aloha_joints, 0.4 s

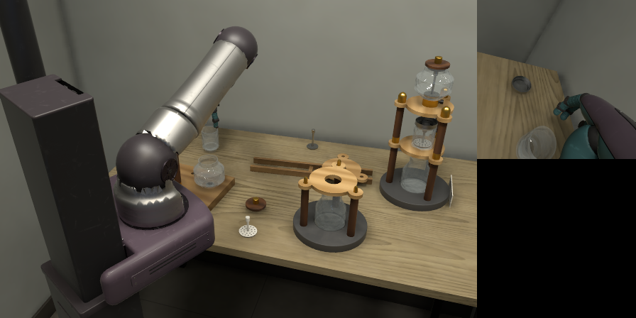R joints -16 69 38 61 -8 33 -52, 563 454 120, 0 0 -100, 14 99 0, 78, tips 14 0 124, 24 93 125, 6 93 125, -10 41 66, -21 39 60. Torso joints 672. Base. Camera -327 -701 848, 56 64 -52, 74 -68 -3
[-0.278, 1.204, 0.662, 1.058, -0.145, 0.574, -0.900, 0.81, 0.014, 0.000, 0.124, 0.024, 0.093, 0.125, 0.006, 0.093, 0.125, -0.010, 0.041, 0.066, -0.021, 0.039, 0.060, 0.672, 0.000, 0.000, 0.000]

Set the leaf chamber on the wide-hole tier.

[-0.275, 1.208, 0.663, 1.062, -0.146, 0.563, -0.906, 0.81, 0.015, 0.000, 0.124, 0.024, 0.093, 0.125, 0.006, 0.093, 0.125, -0.010, 0.041, 0.065, -0.021, 0.039, 0.060, 0.672, 0.000, 0.000, 0.000]
